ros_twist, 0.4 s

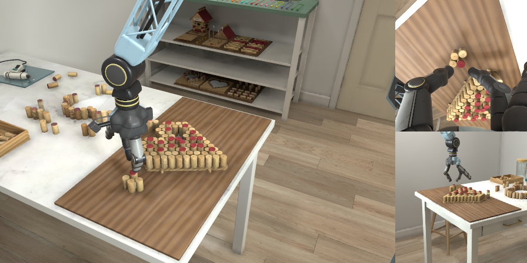R 781 -142 108, 1 -2 -100, 55 -83 2, 30, tips 0 -28 176, 30 124 157, 0 25 178, -30 125 157. Camera 534 640 722, 7 -84 -54, -99 -10 2

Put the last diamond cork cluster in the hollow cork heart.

twist: {linear: {x: 0.004, y: 0.003, z: -0.017}, angular: {x: 0.00, y: 0.00, z: 0.00}}
gripper: {position: 0.030}
thumb: {thumb_x: 0.000, thumb_y: 0.000, thumb_z: 0.000}
index: {index_x: 0.000, index_y: 0.000, index_z: 0.000}
middle: {middle_x: 0.000, middle_y: 0.000, middle_z: 0.000}
ring: {ring_x: 0.000, ring_y: 0.000, ring_z: 0.000}
